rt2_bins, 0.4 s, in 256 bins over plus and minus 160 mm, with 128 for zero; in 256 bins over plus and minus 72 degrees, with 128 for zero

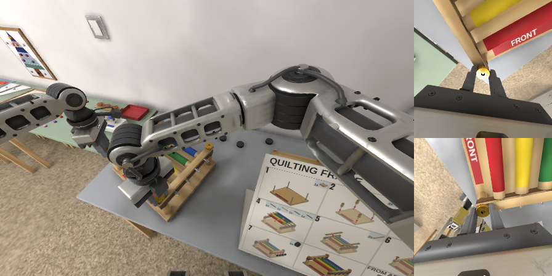R 291 132 132, 0 0 -100, 81 -58 0, 27. L 457 357 131, 0 0 -100, -97 -23 0, 28. Base. Head 0 45. Camera 121 0 529, 71 0 -71, 0 -100 0

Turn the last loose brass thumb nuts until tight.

0 128 128 128 128 128 42 255 128 128 128 128 128 43 255 128 128 128 128 128
